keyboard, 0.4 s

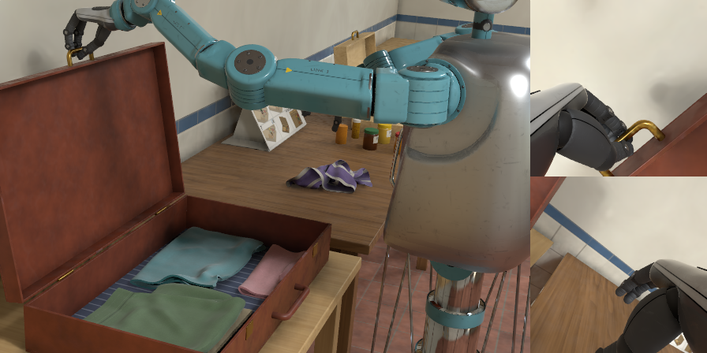R 179 526 1995, -20 97 15, -78 -25 57, 80, tips 15 -1 124, 21 94 126, 4 94 125. L -377 314 1633, -45 88 18, 82 48 -32, 0, tips 15 -40 123, 21 -51 124, 4 -51 124. Base. Camera 830, 2 33 94, 100 -6 0

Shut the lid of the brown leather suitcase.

L> d33 r5 s13 j1
